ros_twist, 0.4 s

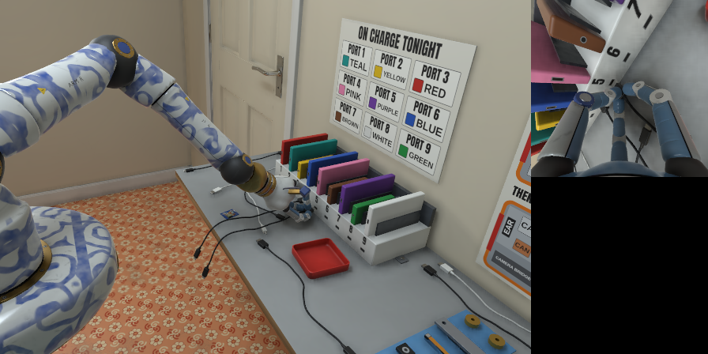R 707 155 811, 78 0 -63, -63 0 -78, 7, tips 0 -5 145, 13 6 146, -13 7 146. Base. Camera 198 -558 1367, 42 77 -47, 89 -46 4

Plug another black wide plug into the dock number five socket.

twist: {linear: {x: 0.001, y: 0.000, z: 0.001}, angular: {x: -0.01, y: 0.07, z: 0.02}}
gripper: {position: 0.000}
thumb: {thumb_x: 0.000, thumb_y: 0.000, thumb_z: 0.000}
index: {index_x: 0.000, index_y: 0.000, index_z: 0.000}
middle: {middle_x: 0.000, middle_y: 0.000, middle_z: 0.000}
cmd_vel: {linear: {x: 0.000, y: 0.000}, angular: {z: 0.000}}
